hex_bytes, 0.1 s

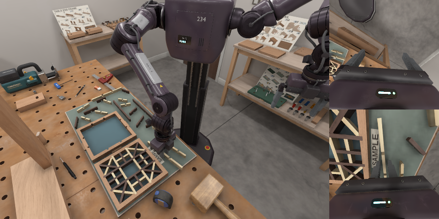R -16 667 428, 0 100 0, 66 0 75, 20. L 443 412 441, 0 100 0, 92 0 -38, 110. Base. Camera 702, -1 68 73, 100 2 0

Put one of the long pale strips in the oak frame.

800800800800800800D187FE805805800800800000800800800
